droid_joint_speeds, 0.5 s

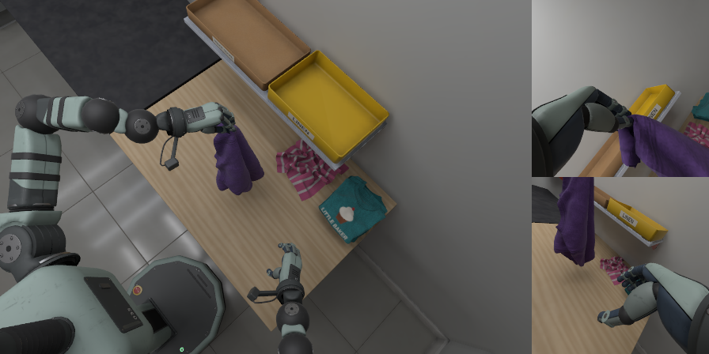R joints 85 68 113 121 61 0 -46, 471 -174 1118, -7 40 -91, 94 32 6, 60, tips 12 3 104, 18 76 106, 3 76 105, -10 76 102. L joints 108 51 108 111 57 22 -55, 576 127 1307, 53 -26 -81, -76 28 -59, 0, tips 12 -32 106, 18 -43 106, 4 -41 106, -10 -39 102. Torso joints 820. Base. Camera 378 -163 1963, 26 20 -95, 74 -67 6

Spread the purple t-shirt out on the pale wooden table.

[-0.10, -0.04, -0.03, 0.06, -0.16, 0.31, 0.37, 0.23, 0.000, 0.000, 0.000, 0.000, 0.002, 0.000, 0.000, 0.003, 0.000, 0.000, 0.003, 0.000, 0.13, -0.21, -0.02, 0.04, 0.42, 0.37, 0.48, 1.00, 0.000, 0.000, 0.000, 0.000, 0.000, 0.000, 0.000, 0.000, 0.000, 0.000, 0.000, 0.000, -0.001, 0.000, 0.000, 0.000]
